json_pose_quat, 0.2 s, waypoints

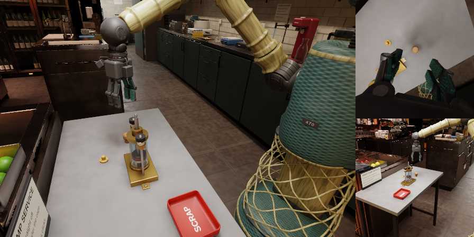R 796 -433 196, 0 -1 -100, -92 -39 0, 67. Base. Camera 1037 231 496, -53 -70 -48, -81 59 3
{"arm": {"position": [0.796, -0.433, 0.196], "rotation": [0.003, 0.834, -0.552, 0.001], "gripper": 0.067}, "base": [0.000, 0.000, 0.000]}

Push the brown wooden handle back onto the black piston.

{"arm": {"position": [0.796, -0.434, 0.146], "rotation": [0.002, 0.834, -0.552, 0.005], "gripper": 0.081}}
